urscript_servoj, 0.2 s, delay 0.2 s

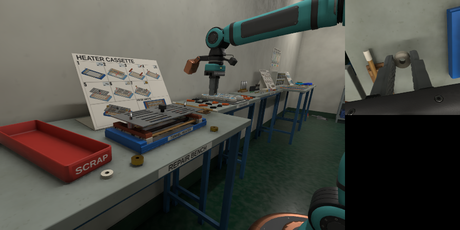R joints -23 -11 109 1 82 -5, 508 190 127, -1 1 -100, -46 89 1, 23. Camera -136 673 217, 89 -39 -25, -40 -92 3
servoj([-0.3962, -0.1841, 1.8940, 0.0116, 1.4324, -0.0824])
rq_move(202)

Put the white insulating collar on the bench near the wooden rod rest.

servoj([-0.1793, -0.2090, 1.9995, -0.0004, 1.3540, -0.2980])
rq_move(254)
